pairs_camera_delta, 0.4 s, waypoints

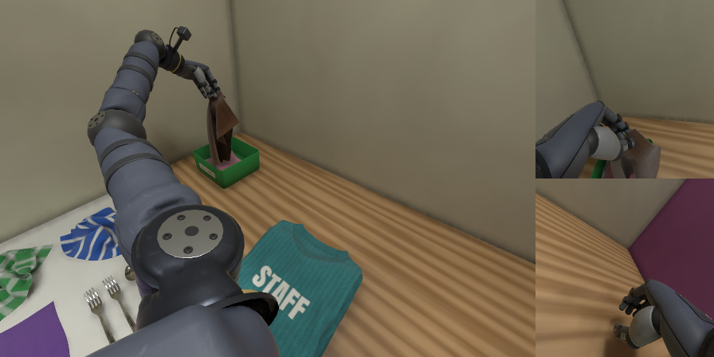R 474 538 174, 24 70 67, 91 -40 8, 22, tips 15 28 124, 21 66 125, 4 66 125, -12 66 121, -28 68 110. L -182 -294 731, 51 70 50, -23 67 -70, 2, tips 17 -39 125, 21 -58 127, 4 -55 127, -13 -47 121, -28 -49 110. Base. Head 63 39. Camera 601, 0 -78 -63

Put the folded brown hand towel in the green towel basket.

R: position x=+0 y=-31 z=-26 thumb thumb_x=+0 thumb_y=-1 thumb_z=+0 index index_x=+0 index_y=+0 index_z=+0 middle middle_x=+0 middle_y=+0 middle_z=+0 ring ring_x=-1 ring_y=+0 ring_z=+0 little little_x=+0 little_y=+0 little_z=+0 | L: position x=+0 y=-31 z=-26 grip=-2 thumb thumb_x=+0 thumb_y=-19 thumb_z=-7 index index_x=-1 index_y=+15 index_z=-5 middle middle_x=+1 middle_y=+7 middle_z=-3 ring ring_x=+0 ring_y=-1 ring_z=+0 little little_x=+0 little_y=+0 little_z=+0 | base forward=+0 left=+0 turn_left=+0.0
